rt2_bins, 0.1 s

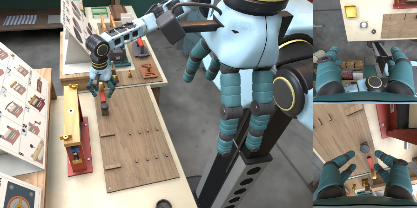R 422 -311 943, 0 0 -100, 96 -27 0, 43, tips 18 -30 131, 19 30 131, -19 30 131, -19 -30 131. L 272 281 1418, 0 0 -100, 0 -100 0, 112, tips 19 66 131, 19 -66 131, -19 -66 131, -19 66 131. Base. Camera 418 487 1636, -21 -69 -69, -97 22 7

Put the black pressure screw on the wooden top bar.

0 128 128 122 128 128 139 157 128 128 128 128 128 128 128 128 128 128 128 128 128 128 128 128 128 128 0 128 128 128 128 128 128 128 128 128 128 128 128 128 128 128
